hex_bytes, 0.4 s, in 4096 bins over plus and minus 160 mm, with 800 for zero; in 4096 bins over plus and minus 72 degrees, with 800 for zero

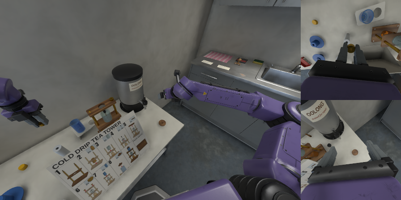R 102 396 446, -17 74 65, 97 0 25, 94. L -524 423 275, -1 100 0, 90 0 43, 23. Base. Camera 731, 0 70 71, 100 0 0

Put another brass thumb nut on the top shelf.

80080080080080080000080BC076C98007FA633DBF800800800
